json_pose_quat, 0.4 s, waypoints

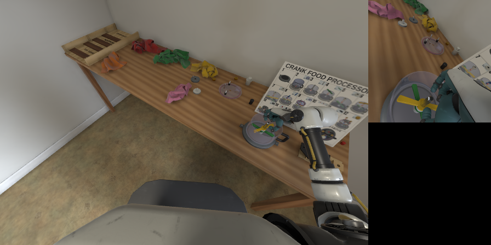R 477 -385 102, -5 15 -99, 98 20 -2, 20, tips 17 22 107, 17 71 108, 6 44 69, -10 40 61, -22 41 54. Base. Head 4 56. Camera 62 0 687, 56 4 -83, 7 -100 0
{"arm": {"position": [0.477, -0.385, 0.102], "rotation": [0.065, -0.632, -0.771, -0.042], "gripper": 0.020, "thumb": [0.017, 0.022, 0.107], "index": [0.017, 0.071, 0.108], "middle": [0.006, 0.044, 0.069], "ring": [-0.010, 0.040, 0.061], "little": [-0.022, 0.041, 0.054]}, "base": [0.000, 0.000, 0.000], "head": [0.071, 0.972]}

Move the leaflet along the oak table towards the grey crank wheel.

{"arm": {"position": [0.477, -0.385, 0.143], "rotation": [0.066, -0.632, -0.771, -0.042], "thumb": [0.017, 0.023, 0.106], "index": [0.016, 0.071, 0.108], "middle": [0.006, 0.043, 0.073], "ring": [-0.010, 0.040, 0.064], "little": [-0.021, 0.039, 0.059]}}
